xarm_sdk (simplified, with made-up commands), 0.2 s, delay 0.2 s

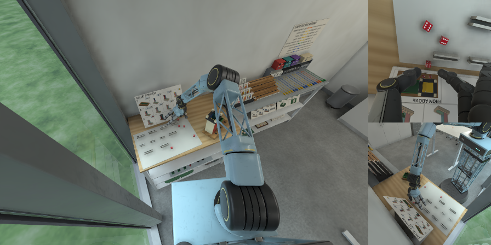R 860 172 61, 19 17 -97, -45 89 6, 39, tips 0 -32 176, 30 123 159, 0 30 178, -30 125 156. Camera 14 197 1087, 60 -6 -80, -10 -100 0
arm.set_servo_cartesian([860.3, 171.8, 60.5, 176.2, 14.2, -153.9])
arm.set_gripper_position(220)
arm.move_thumb(0.0, -32.5, 176.1)
arm.move_index(30.3, 122.8, 158.8)
arm.move_middle(0.0, 30.3, 177.9)
arm.move_ring(-30.3, 125.1, 156.4)

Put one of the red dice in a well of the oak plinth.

arm.set_servo_cartesian([861.7, 171.0, 47.0, 176.2, 14.2, -154.3])
arm.set_gripper_position(134)
arm.move_thumb(0.0, -22.7, 176.1)
arm.move_index(30.3, 125.1, 157.2)
arm.move_middle(0.0, 21.6, 177.9)
